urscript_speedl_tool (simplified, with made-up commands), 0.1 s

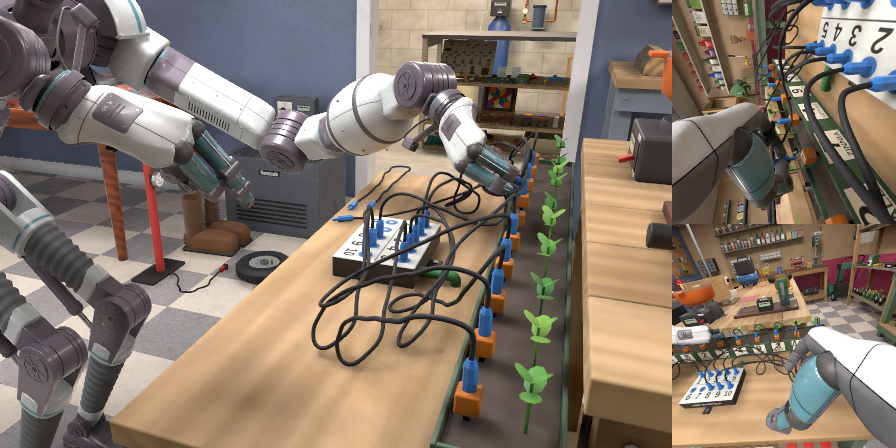R -148 213 662, 39 76 52, 81 -1 -59, 50, tips 21 9 154, 21 106 155, 9 55 93. L 284 282 858, 80 53 -27, 30 4 95, 0, tips 24 -43 134, 27 -68 136, 9 -56 79. Base. Camera 409, 0 37 93, 100 0 0

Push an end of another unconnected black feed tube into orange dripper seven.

right: speedl(in_tool([0.000, 0.000, 0.000, 0.00, 0.00, 0.00]), a=5)
right: rq_move(148)
right: set_thumb([0.000, 0.000, 0.000])
right: set_index([0.000, 0.000, 0.000])
right: set_middle([0.000, 0.000, 0.000])
left: speedl(in_tool([-0.006, 0.001, 0.004, 0.00, 0.00, 0.00]), a=5)
left: rq_move(255)
left: set_thumb([0.000, 0.000, 0.000])
left: set_index([0.000, 0.000, 0.000])
left: set_middle([0.000, 0.000, 0.000])
set_base([0.000, 0.000, 0.00])
